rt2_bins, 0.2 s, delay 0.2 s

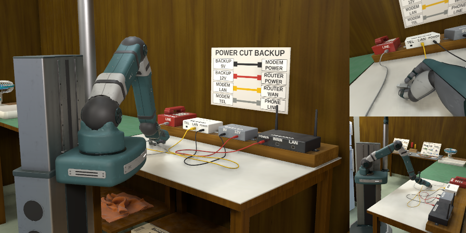R 23 662 15, -55 57 -60, 74 68 -4, 12, tips 15 28 124, 15 66 126, 7 43 74. Base. Camera 543 -1065 453, -23 96 -17, 97 24 -1

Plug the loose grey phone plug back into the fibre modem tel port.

0 129 127 127 136 121 131 223 128 128 128 128 128 128 128 128 128 128 128 128
